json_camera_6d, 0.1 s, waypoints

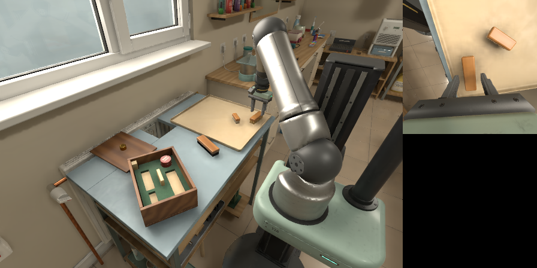R 298 -121 1109, 1 80 60, -74 -40 54, 50. Base. Camera 625, -1 -80 -60
{"arm": {"position": [0.298, -0.121, 1.109], "rotation": [-0.673, 0.447, -0.589, -0.740, -0.396, 0.544], "gripper": 0.050}, "base": [0.000, 0.000, 0.000]}

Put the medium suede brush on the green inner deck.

{"arm": {"position": [0.298, -0.105, 1.121], "rotation": [-0.668, 0.446, -0.596, -0.744, -0.394, 0.539], "gripper": 0.050}, "base": [-0.001, 0.000, 0.000]}
